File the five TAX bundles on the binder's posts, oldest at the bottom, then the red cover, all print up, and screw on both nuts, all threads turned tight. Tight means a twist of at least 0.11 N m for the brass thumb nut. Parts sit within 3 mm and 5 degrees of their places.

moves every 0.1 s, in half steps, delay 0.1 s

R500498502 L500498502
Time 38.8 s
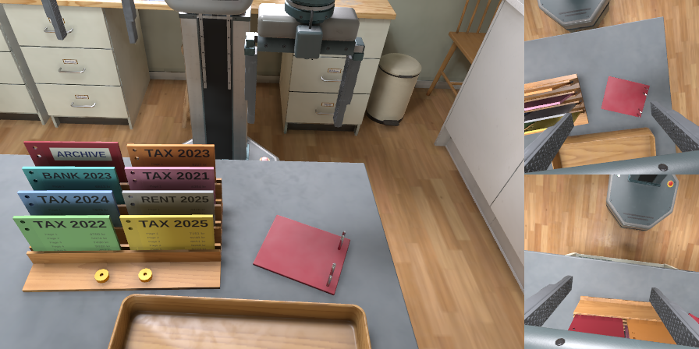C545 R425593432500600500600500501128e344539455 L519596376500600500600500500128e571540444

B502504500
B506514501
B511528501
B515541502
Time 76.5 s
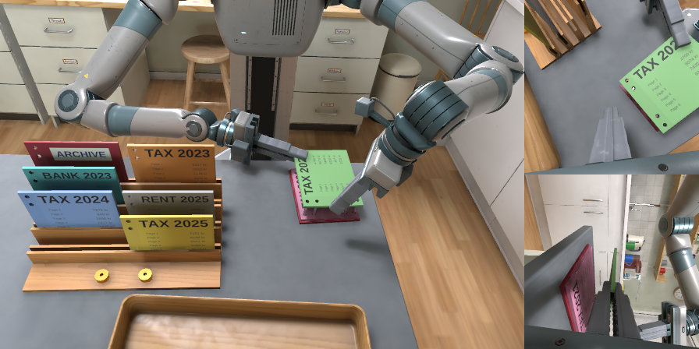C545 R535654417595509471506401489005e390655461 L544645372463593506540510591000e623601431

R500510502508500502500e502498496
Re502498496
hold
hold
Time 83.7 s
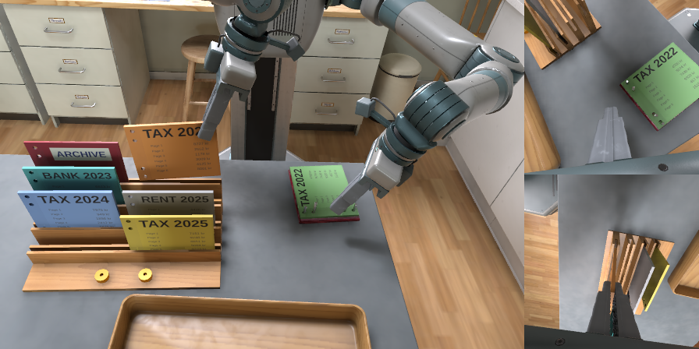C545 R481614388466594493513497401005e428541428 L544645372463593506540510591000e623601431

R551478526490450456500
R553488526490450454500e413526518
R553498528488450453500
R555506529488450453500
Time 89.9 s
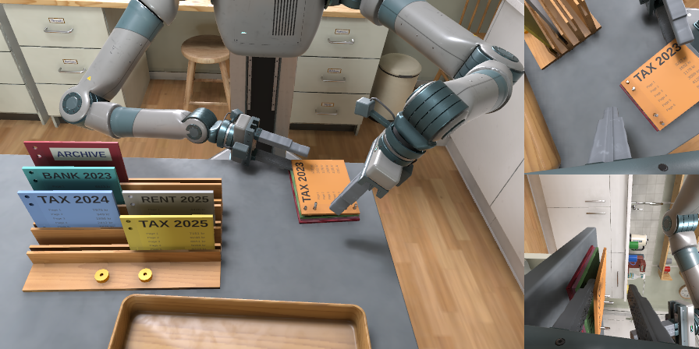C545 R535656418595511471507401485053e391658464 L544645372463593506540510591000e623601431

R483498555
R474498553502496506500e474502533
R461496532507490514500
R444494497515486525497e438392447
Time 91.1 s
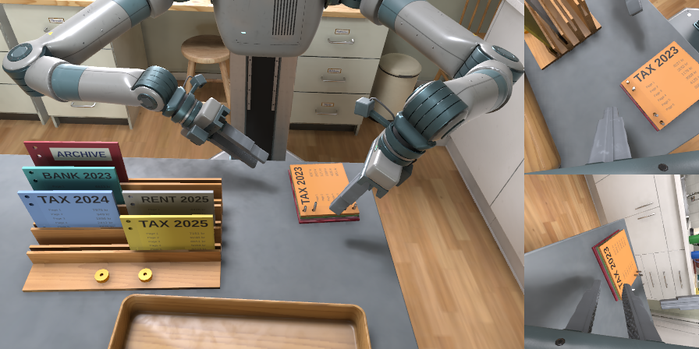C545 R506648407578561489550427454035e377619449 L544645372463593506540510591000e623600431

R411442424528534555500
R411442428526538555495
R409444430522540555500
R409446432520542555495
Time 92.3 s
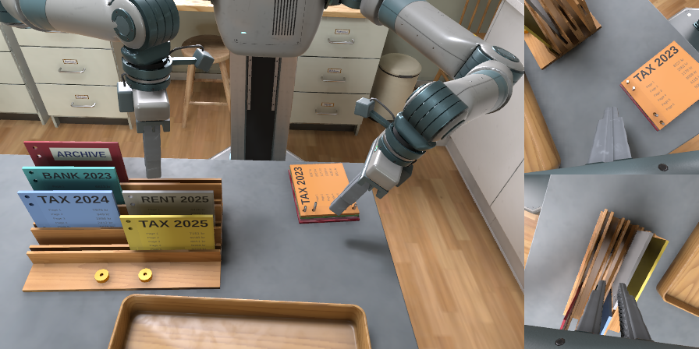C545 R457624372486599494527498404020e400568429 L544645372463593506540510591000e623601431

R417506468494530538500e546446494
R441516477495518526500
R466514488495510514500
hold
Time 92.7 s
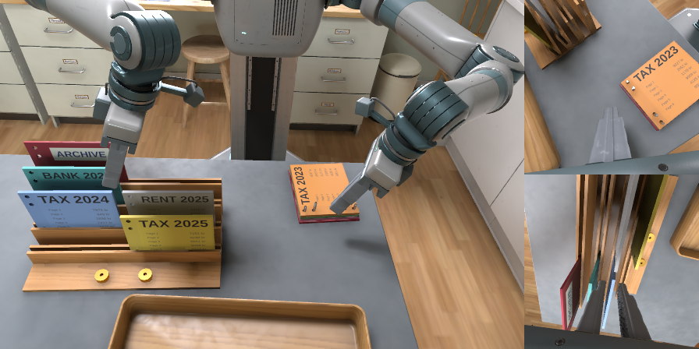C545 R442624365462593498507501400020e407557428 L544645372463593506540510591000e623601431

R496502500
hold
hold
hold
R500502502
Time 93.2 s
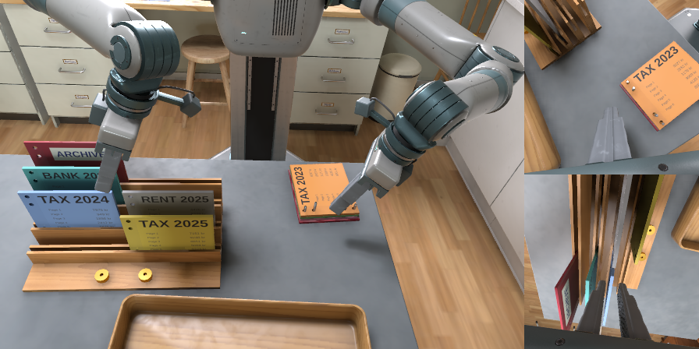C545 R440625365460592497505500400020e408557428 L544645372463593506540510591000e623601431

R496516504
R490534504
R484552503
R480558501
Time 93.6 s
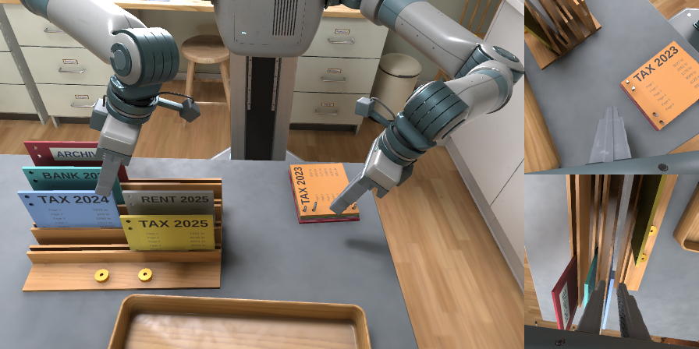C545 R439629365460592497505499400020e407558428 L544645372463593506540510591000e623601431

R480552501
R484540501
hold
R496508504
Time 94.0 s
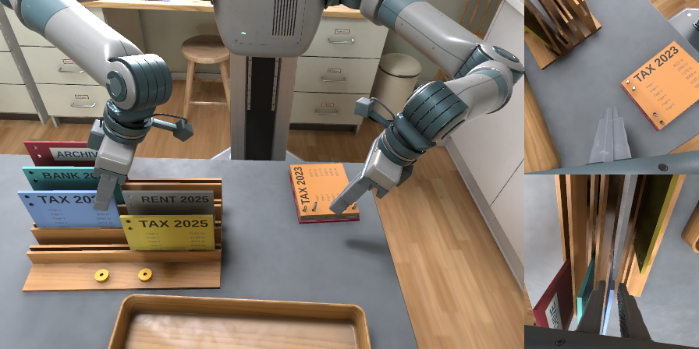C545 R436638365460592498505500400020e404563428 L544645372463593506540510591000e623601431

R500500502
R500500502500500500480
hold
R500498502
hold
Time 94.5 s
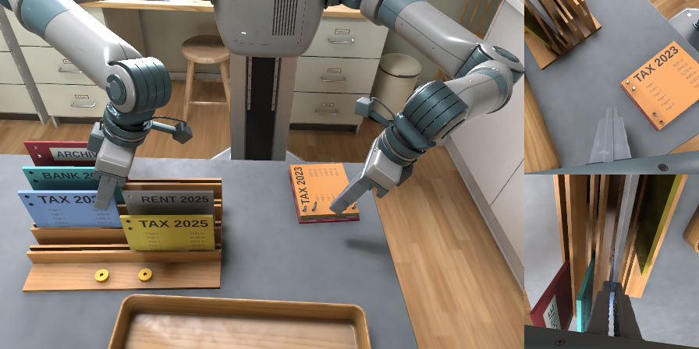C545 R436638365460592498505500400005e404564428 L544645372463593506540510591000e623601431

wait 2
R500476502
R500454502
R500422502500498502500
R500404504500496504500
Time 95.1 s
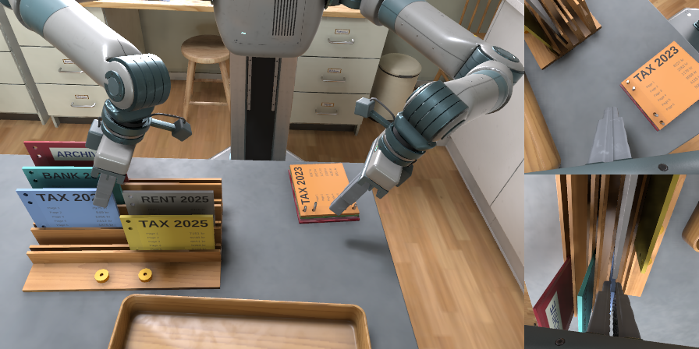C545 R436635365460592498505500400005e404563428 L544645372463593506540510591000e623601431

R502384504498484510500e521426517
R504372506495468516500e521406527
R513372515491450520500e510404537
R527382523491436518500e492420544
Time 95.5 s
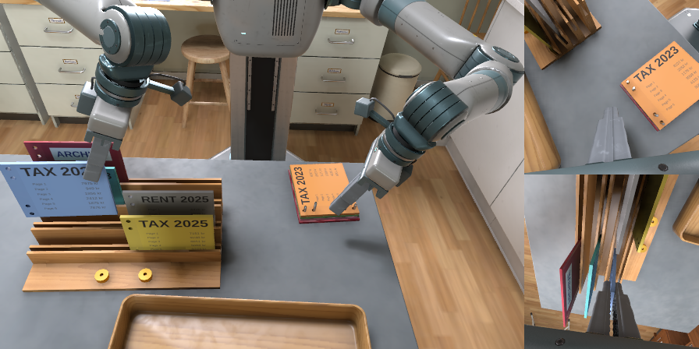C545 R436617365456590493514499401005e406551431 L544645372463593506540510591000e623601431

R545406532489428512500
R560426537490426502500
R576452545490428492500
R586468550491432484500
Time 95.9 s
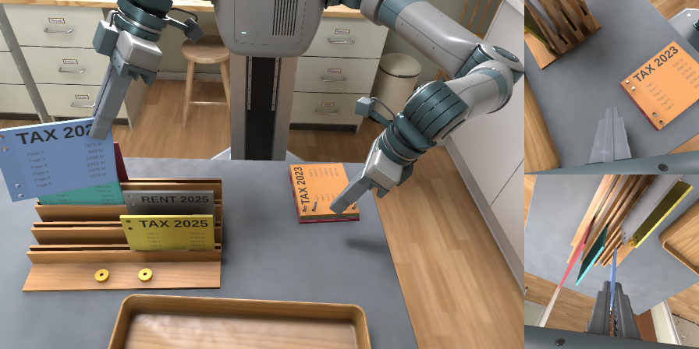C545 R443600369457585469552495415005e402539440 L544645372463593506540510591000e623601431

R596488556493436476500
R601500559495438470500
R607512561496442464500
R609520563498446460500
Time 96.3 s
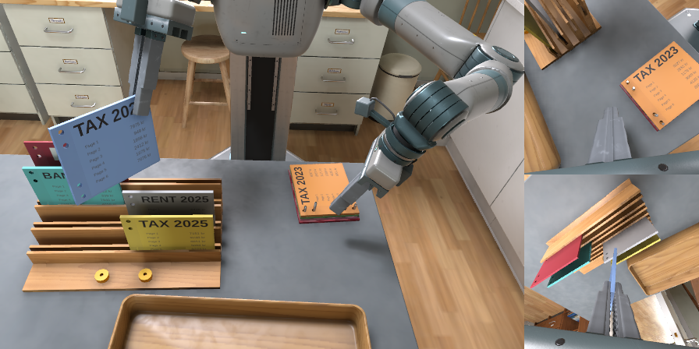C545 R458596378484587453580483442005e392540446 L544645372463593506540510591000e623601431

R611528565498450458500
R611534567500452456500
R613542569500456452500
R613548569502458450500
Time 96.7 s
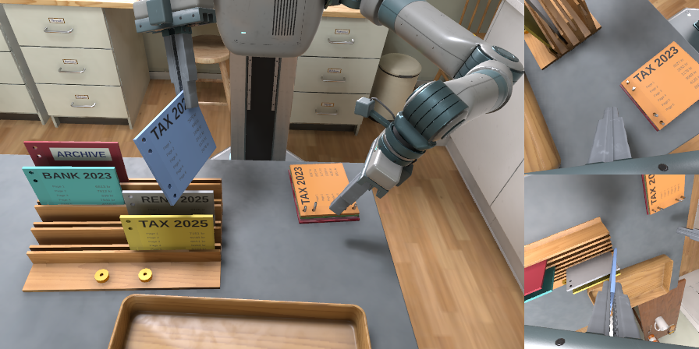C545 R477601389520585451588463470005e383549447 L544645372463593506540510591000e623601431

R613554571502462448500
R611558569504466446500e477602487
R609562569504470446500e483606485
R605566567504474446500e487618483
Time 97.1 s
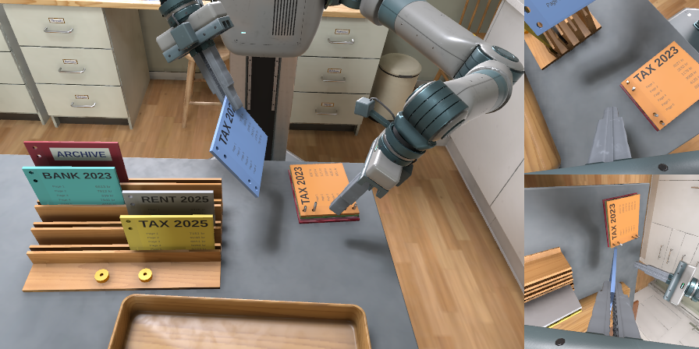C545 R497610401554575461578438490005e378565446 L544645372463593506540510591000e623601431

R601570567506478446500e499634480
R597572564507482444500e505652484 Le496502498
R587572560506486448500e508666490
R576572553506490452500e518676501
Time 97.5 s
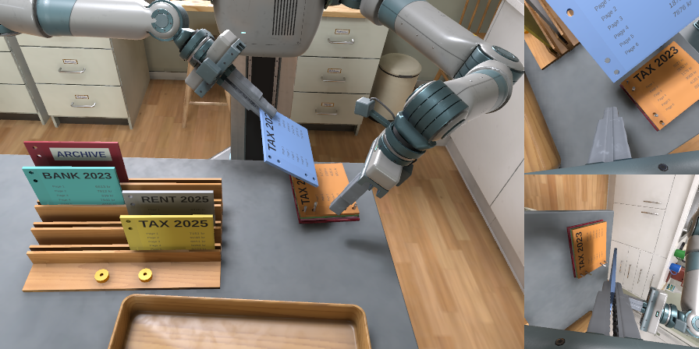C545 R514621411579554472556417497005e377586443 L544645372463593506540510591000e623601431

R566570547508496456500e519684515
R556568539508500458500
R548564534506504462500
R541566528506506464500
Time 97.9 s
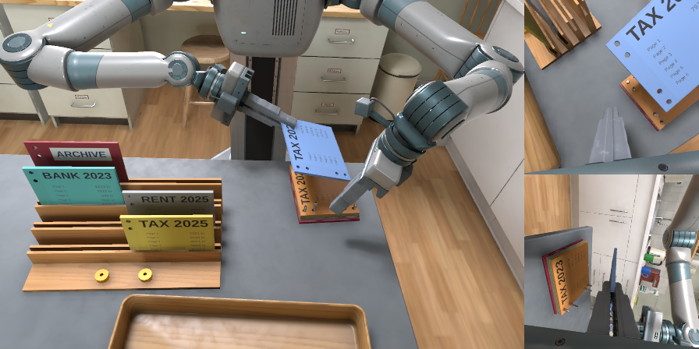C545 R527633420592531478531405496005e380616444 L544645372463593506540510591000e623601431

R535566524505510468500
R527564515507512472500
R516554507505514480500
R508540502505510486500e523586565
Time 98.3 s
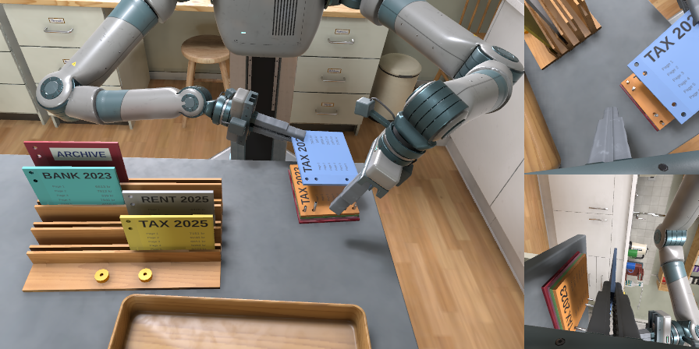C545 R533645424596514474512401491005e386646456 L544645372463593506540510591000e623601431

hold
hold
hold
hold
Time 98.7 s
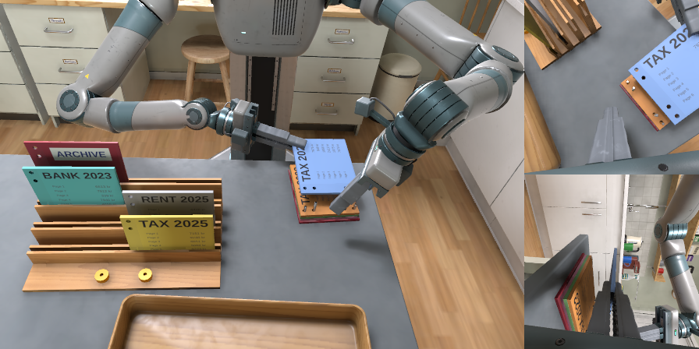C545 R534650424595509470505401489005e389657465 L544645372463593506540510591000e623601431

R500498502
R500498500
R501500486498500500500
R503502468e507492482
R504504464e509492480
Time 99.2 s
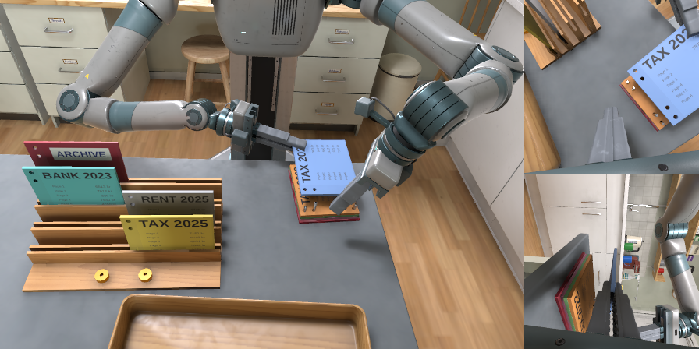C545 R534650422595509470506401489005e389657464 L544645372463593506540510591000e623601431

R503506472e509496486
R501506484e504500496
R500506496e504506502
R500508500e504508506
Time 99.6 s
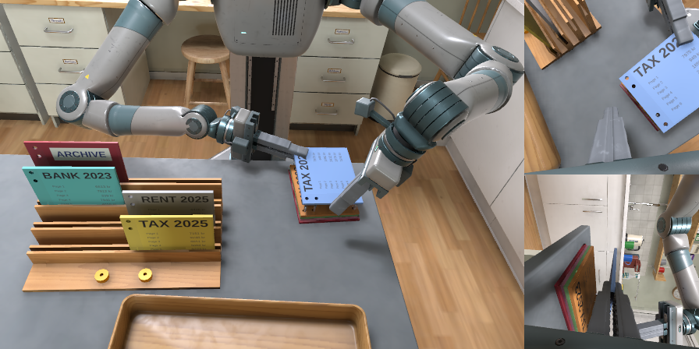C545 R535652417595509470506401489005e390656462 L544645372463593506540510591000e623601431

R500510502e504510506
R500510500502498500500e504508506
R500512502504498502500e504504502
R500510502506500502500e502500498
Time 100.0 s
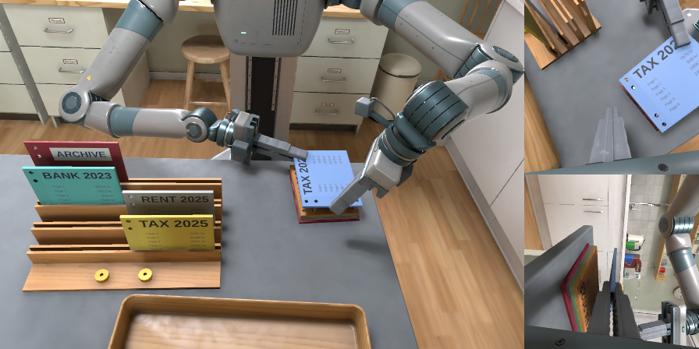C545 R535653417595509470506401489005e390658463 L544645372463593506540510591000e623601431

R500510502506500502500e500496494
R500506500506500502500e500496494
Re500494494
hold
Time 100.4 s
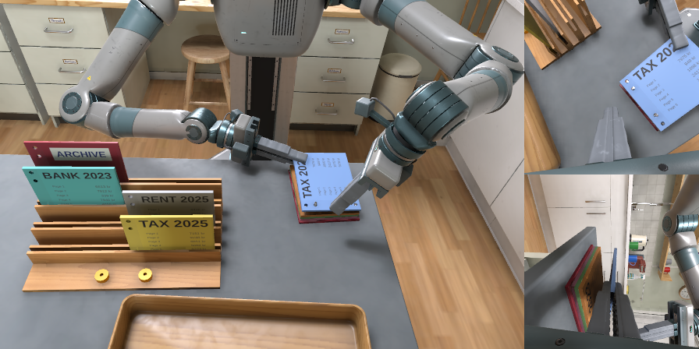C545 R535656417595512471507401485005e391658463 L544645372463593506540510591000e623601431

hold
hold
R500498502500500500513
hold
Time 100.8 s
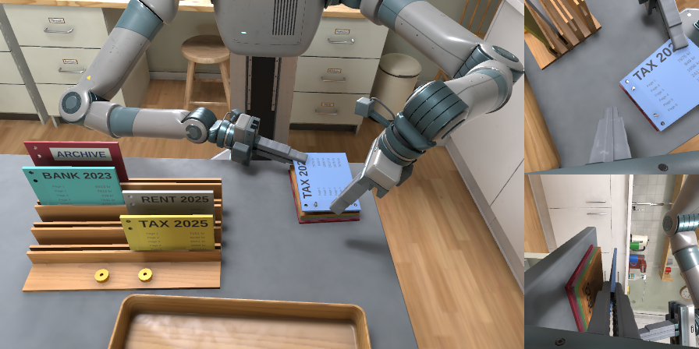C545 R535655417595512472508402484006e391657463 L544645372463593506540510591000e623601431

hold
hold
R500498504498500500512
hold
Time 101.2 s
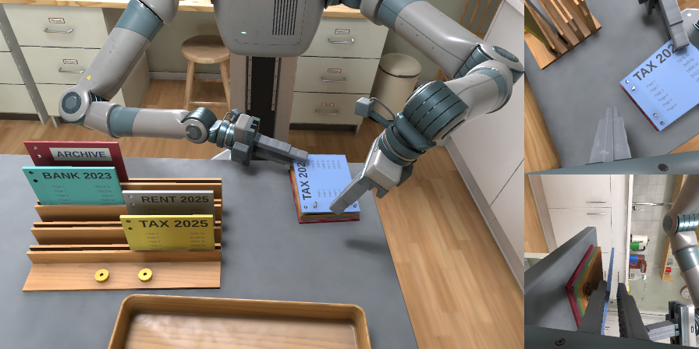C545 R535655417595512472508402484029e391657463 L544645372463593506540510591000e623601431

hold
hold
R500498502500500500511
hold
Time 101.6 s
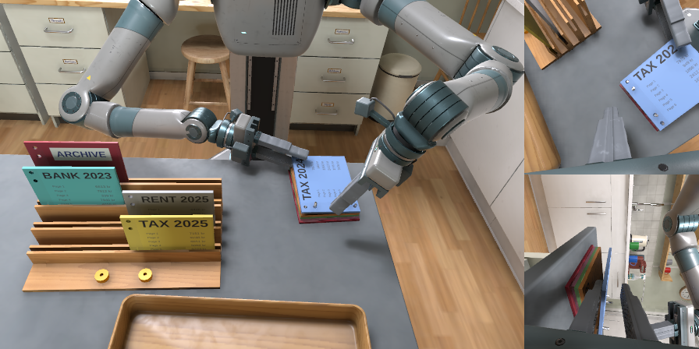C545 R535655417595512472508401485041e391657463 L544645372463593506540510591000e623601431

hold
hold
R498498508
R495498520
R490500538
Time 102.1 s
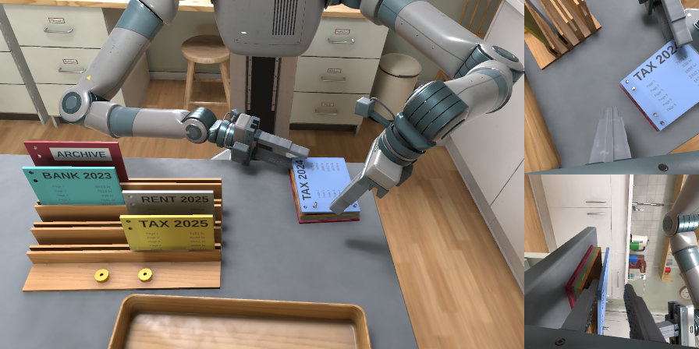C545 R535655417595512472508401485041e391657463 L544645372463593506540510591000e623601431

R486498553
R480496551504498504500
R471490531508492510500
R462486494515488521500
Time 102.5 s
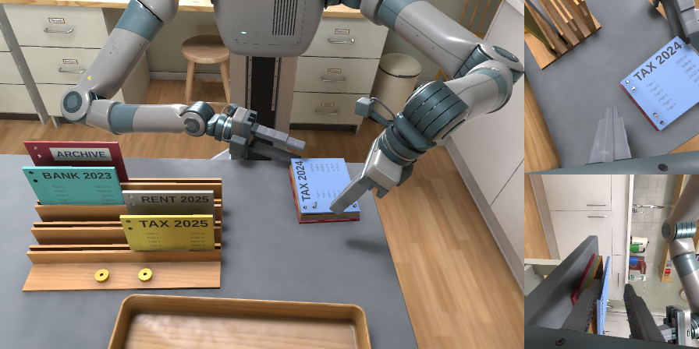C545 R532656425595513472508402484041e388660469 L544645372463593506540510591000e623601431

R456484454525488531500e460368406
R455476426532490540496e481366399
R456468410536496546500
R456458404538502548496
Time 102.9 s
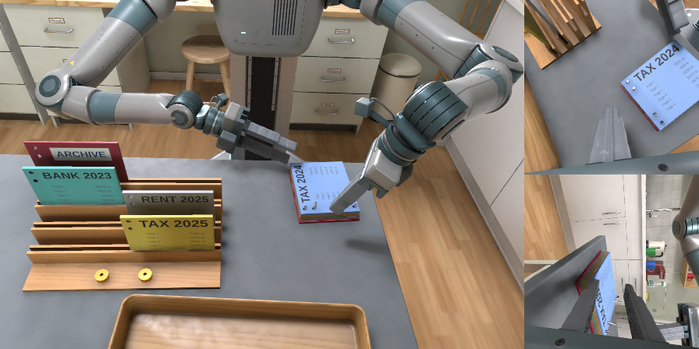C545 R526654419593531480525407473038e382642457 L544645372463593506540510591000e623601431

R458452402540510550500
R460448402540516552496
R462448406536524552500
R464448410534530552497
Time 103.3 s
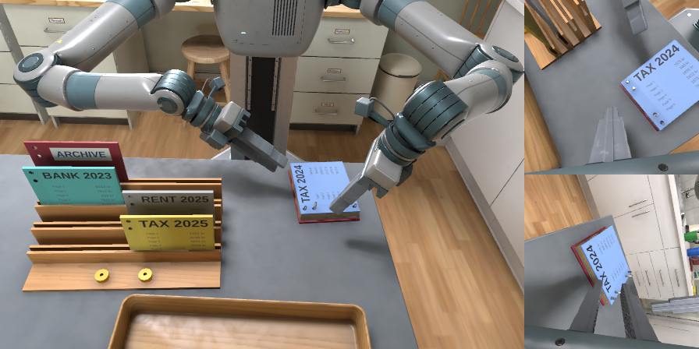C545 R518646402579560488548427452030e386620440 L544645372463593506540510591000e623601431

R464450414530534551500e577380427
R464450418526536551497
R461454422522540553500
R459456428518542553497
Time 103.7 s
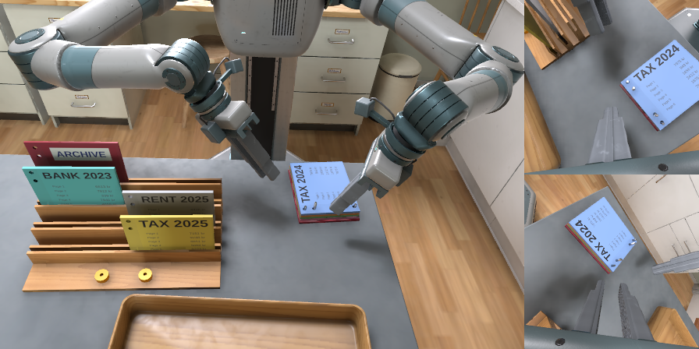C545 R512638386555583489555454430024e399599427 L544645372463593506540510591000e623601431

R459460432516542553500
R457464438514542553500
R455468442512544553500
R450472446508544554500
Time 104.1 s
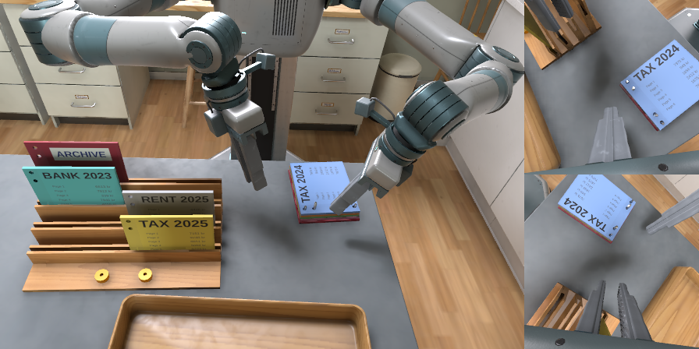C545 R505631374524597490547479414021e415582420 L544645372463593506540510591000e623601431

R446478448506544554500
R444486451504542554500
R440496455502540554500e612452493
R438506461500538552500e608454499
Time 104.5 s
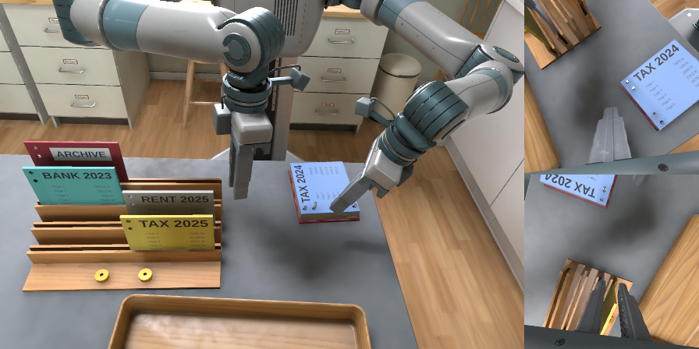C545 R496627364490599493526496404021e433571417 L544645372463593506540510591000e623601431

R443514469496530544500e586466502
R455518478495520532500e562490499
R472514489497510518500
hold
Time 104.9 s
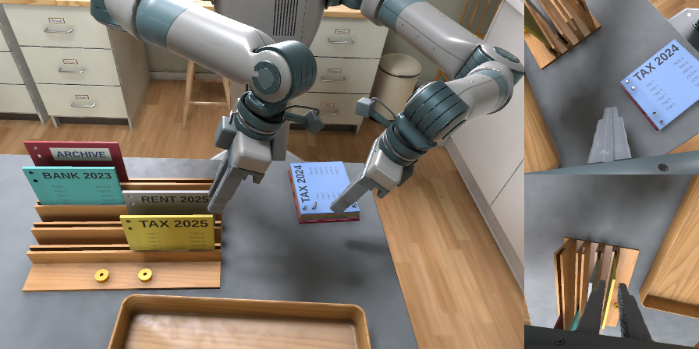C545 R487628358463593498507500400021e448564417 L544645372463593506540510591000e623601431

R494502502
hold
hold
hold
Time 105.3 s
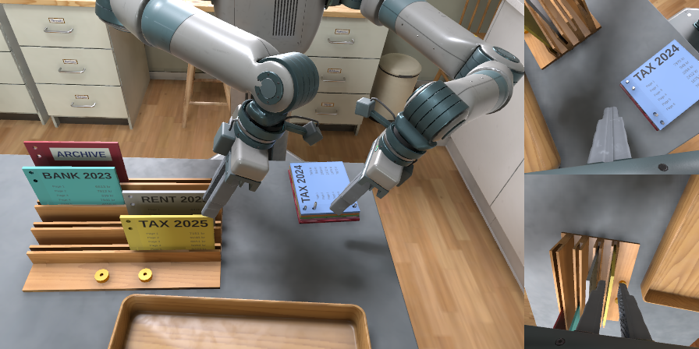C545 R485630357460591498505500400021e449564417 L544645372463593506540510591000e623601431

R498502502
R494518502
R488536501
R480552503
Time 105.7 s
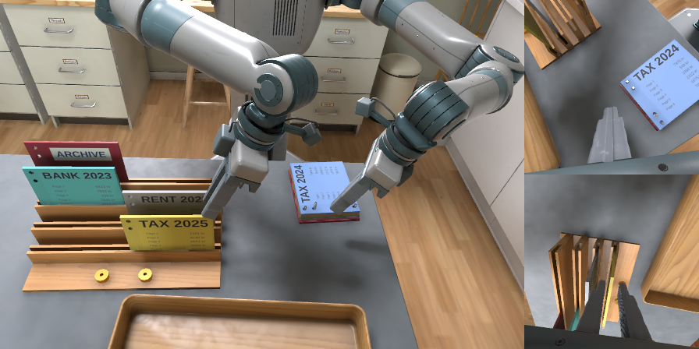C545 R485631357460592498506500400021e449565417 L544645372463593506540510591000e623601431

R476558503
R478552503
R484540503
R490522502
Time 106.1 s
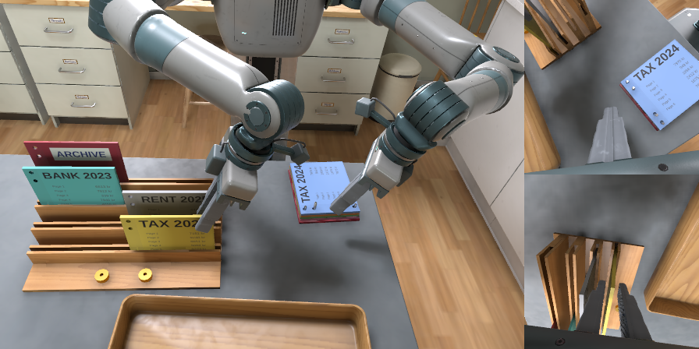C545 R481641357460591498506500400021e445570416 L544645372463593506540510591000e623601431

hold
hold
R498498502500500500479
hold
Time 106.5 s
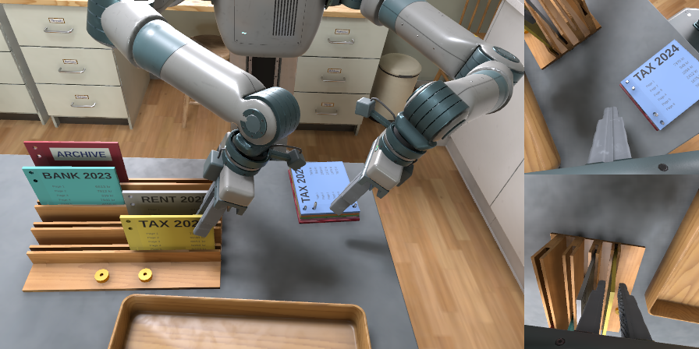C545 R481643357460591498506500400021e444571415 L544645372463593506540510591000e623601431

hold
hold
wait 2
R500478504
R500454504
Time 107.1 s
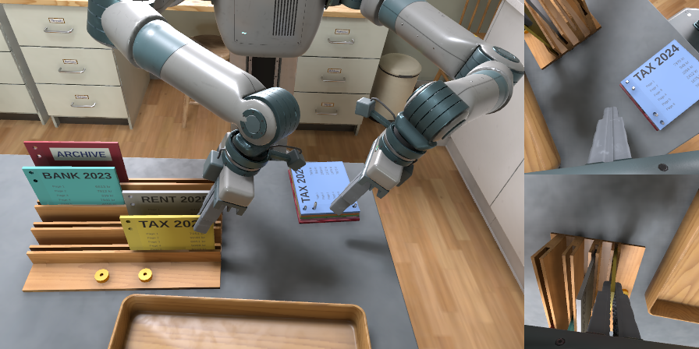C545 R481643357460591498506500400005e444571415 L544645372463593506540510591000e623601431

R504426504498498498500
R510414504496492492500
R530426509493478480500
R551448514489462467500
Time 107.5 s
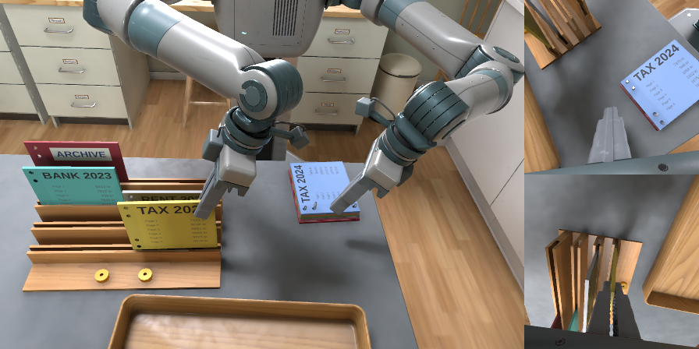C545 R482632357462593496508499400005e444566416 L544645372463593506540510591000e623601431

R563472523488452459500
R567484527488448455500
R565494533488446453500
R564498539488446453500
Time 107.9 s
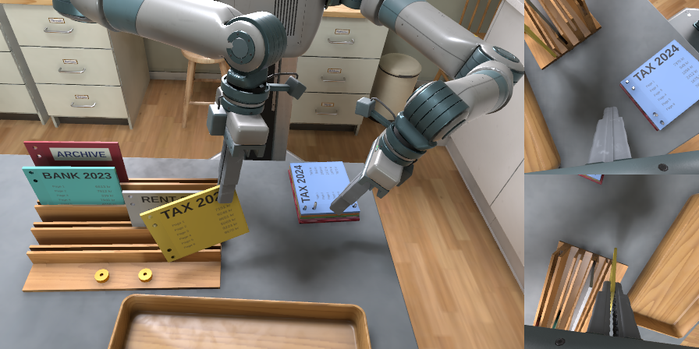C545 R493627361488598482534487407005e431562419 L544645372463593506540510591000e623601431

R562502545486448453500
R560506551486448453500
R558510555484448453500
R557514561484448453500
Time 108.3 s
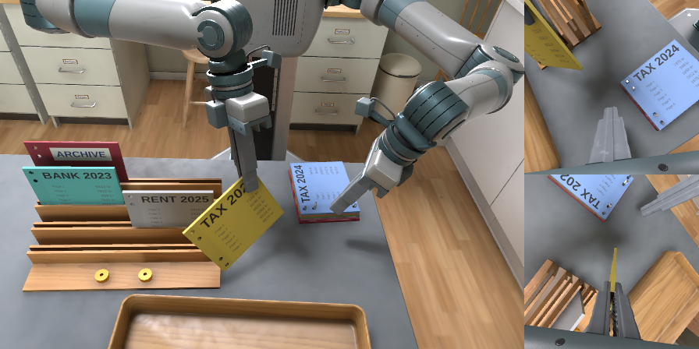C545 R504627368522594475555467423005e415569422 L544645372463593506540510591000e623601431

R557516567482450453500e423584525
R555520573482452453500e427588529
R553522578480456451500
R552528586478458451500
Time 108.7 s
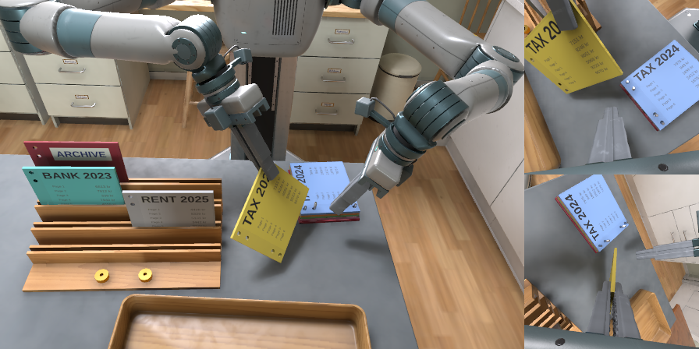C545 R514630379554581477562444446005e400582426 L544645372463593506540510591000e623600431

R552530594476462449500
R551534602474466447500
R549538608474474445500
R547542610474480447500
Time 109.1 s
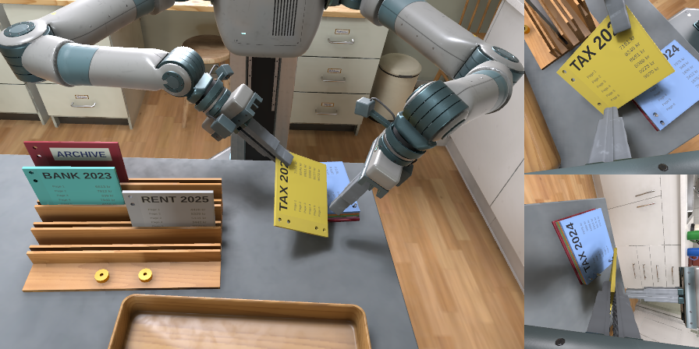C545 R522636395580558482551420469005e389601433 L544645372463593506540510591000e623601431

R541540602478490451500
R536536592482498457500e489634564
R530532581486504463500
R527528571487508467500
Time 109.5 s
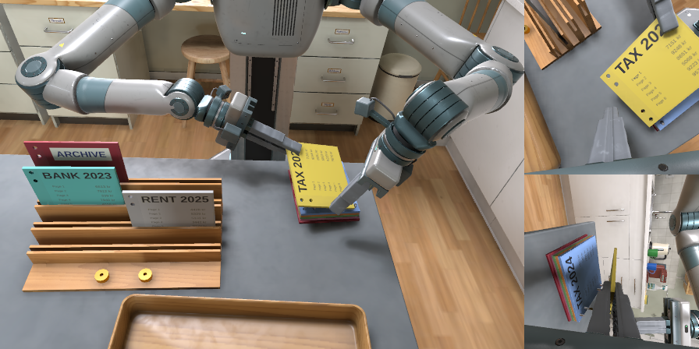C545 R529643412593530480527405483005e384625444 L544645372463593506540510591000e623601431

R523528561489510469500
R520528547491512474500
R514528535493512478500
R511522521497510486500
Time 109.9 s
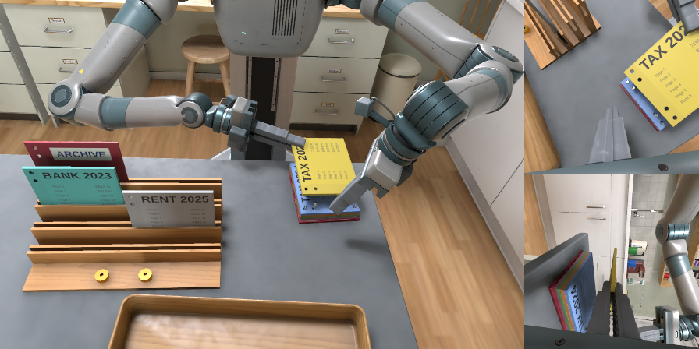C545 R533648422596512474509401488005e387651459 L544645372463593506540510591000e623601431

R506514510
hold
hold
hold
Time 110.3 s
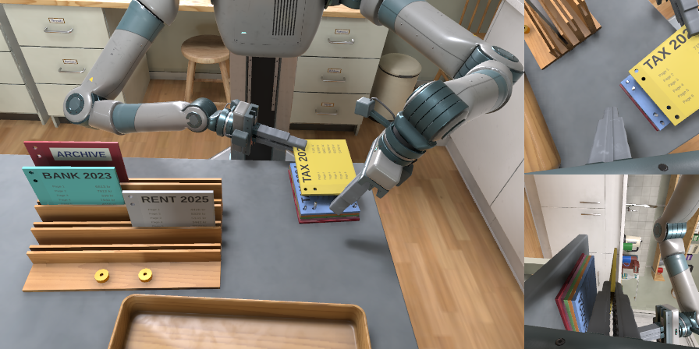C545 R534650423595508470504401488005e390661468 L544645372463593506540510591000e623601431

hold
R501500486498500498500e506502498
R501502470e508498490
R502504464e507494484
R501504474
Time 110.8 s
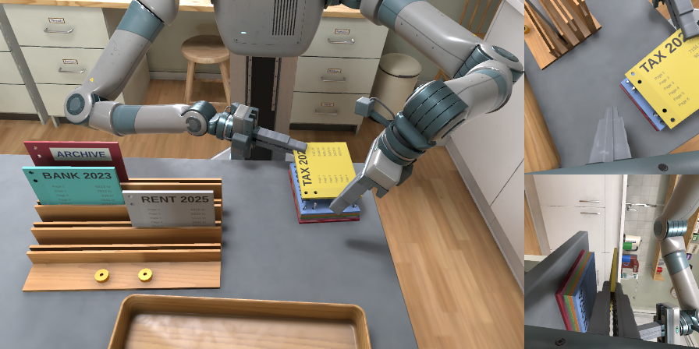C545 R534651420595507470504401489005e391661468 L544645372463593506540510591000e623601431

R501506488
R500506496
R500508500
R502508502
